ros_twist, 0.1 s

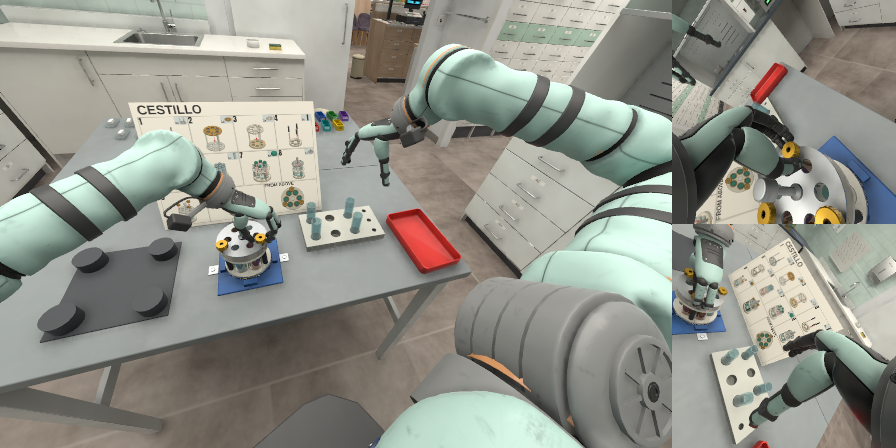R 413 -362 241, 0 0 -100, 98 18 0, 81, tips 13 -10 103, 20 89 104, 6 90 105. L 469 -148 115, 0 0 -100, 36 93 0, 21, tips 12 -22 105, 20 -57 105, 5 -57 105. Base. Camera 141 -55 495, 52 -47 -71, -60 -80 9

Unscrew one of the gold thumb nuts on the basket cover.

right_twist: {linear: {x: 0.000, y: 0.000, z: 0.000}, angular: {x: 0.00, y: 0.00, z: 0.00}}
right_gripper: {position: 0.081}
right_thumb: {thumb_x: 0.000, thumb_y: 0.000, thumb_z: 0.000}
right_index: {index_x: 0.000, index_y: 0.000, index_z: 0.000}
right_middle: {middle_x: 0.000, middle_y: 0.000, middle_z: 0.000}
left_twist: {linear: {x: 0.001, y: 0.004, z: 0.002}, angular: {x: 0.01, y: 0.01, z: 0.04}}
left_gripper: {position: 0.013}
left_thumb: {thumb_x: 0.000, thumb_y: -0.010, thumb_z: 0.000}
left_index: {index_x: 0.000, index_y: 0.010, index_z: 0.000}
left_middle: {middle_x: 0.000, middle_y: 0.012, middle_z: 0.000}
cmd_vel: {linear: {x: 0.000, y: 0.000}, angular: {z: 0.00}}
